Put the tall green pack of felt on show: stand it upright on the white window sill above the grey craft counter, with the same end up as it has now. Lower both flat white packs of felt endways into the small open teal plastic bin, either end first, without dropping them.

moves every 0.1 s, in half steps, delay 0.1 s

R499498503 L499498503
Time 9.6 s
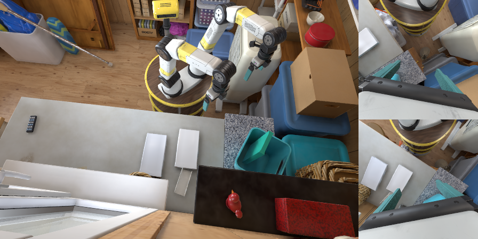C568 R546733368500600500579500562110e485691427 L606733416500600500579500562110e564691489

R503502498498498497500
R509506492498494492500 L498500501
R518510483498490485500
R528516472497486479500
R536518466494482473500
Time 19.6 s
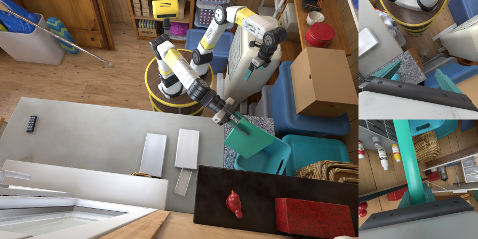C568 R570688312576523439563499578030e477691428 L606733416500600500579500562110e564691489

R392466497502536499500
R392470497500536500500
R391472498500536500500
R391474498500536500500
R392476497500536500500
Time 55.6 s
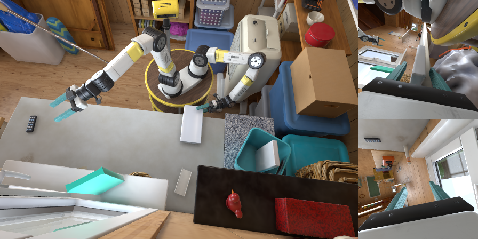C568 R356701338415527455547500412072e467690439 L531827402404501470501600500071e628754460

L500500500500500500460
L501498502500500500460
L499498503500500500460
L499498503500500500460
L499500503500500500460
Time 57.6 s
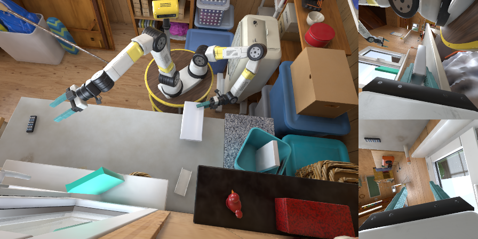C568 R356701338415527455547500412072e466690439 L531812401405500470500600500029e623740466

L504468491506496510500
L508448486512494516500
L512432481518492520500
L514416476521490520500
L515408473523490524500
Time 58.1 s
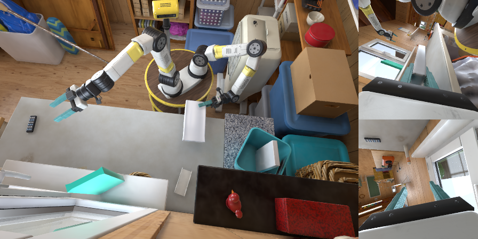C568 R356701338415527455547500412072e466690439 L533799397407493465488599512029e621735468

L516402472524490526500
L518398471523488524500
L520396470524488521500
L522398469525490520500
L523400468525488520500
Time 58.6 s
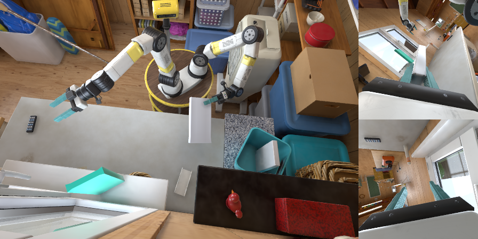C568 R356701338415527455547500412072e466690439 L538772388413486453467588533029e611718477

L525400467524488518500
L529402465525488516500
L531404462525486516500
L534406460525484516500
L540410457525484516500
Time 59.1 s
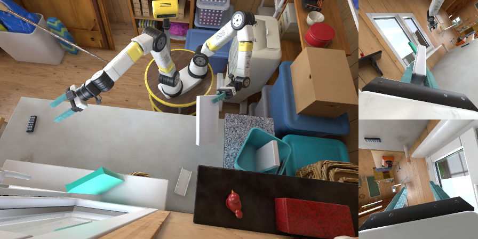C568 R356701338415527455547500412072e466690439 L546746378422488439450571550029e591701488

L543416455527484515500
L547420453527482515500
L550426451526480513500
L554432449525478511500
L557440447525478511500
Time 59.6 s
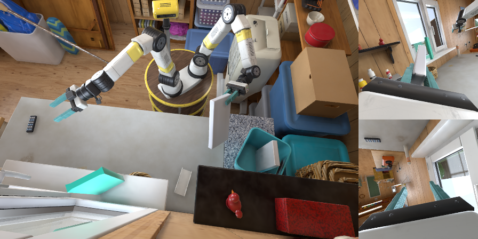C568 R356701338415527455547500412072e466690439 L558724364434497425434550557029e577694493

L559446446525478511500
L561454442525476511500
L566462442522474510500
L567472441522474510500
L569478440522472510500
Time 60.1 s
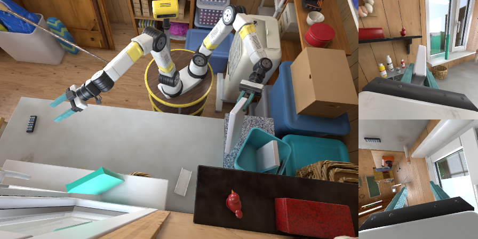C568 R356701338415527455547500412072e466690439 L575712348451511414419529550029e577694490

L571484439522472510500
L574490439519472510500
L575498438519472510500
L574504437519470510500
L576510436519470510500
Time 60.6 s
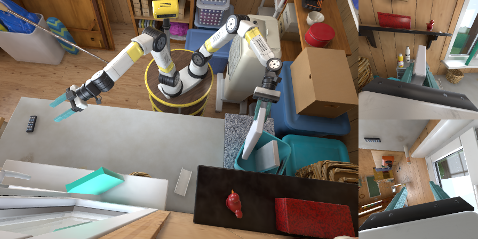C568 R356701338415527455547500412072e466690439 L595709330472527408406511532029e582698477

L577514437517470509500
L568520445514474508500
L553524456513478506500
L537524472509484504500
L520520486504492502500
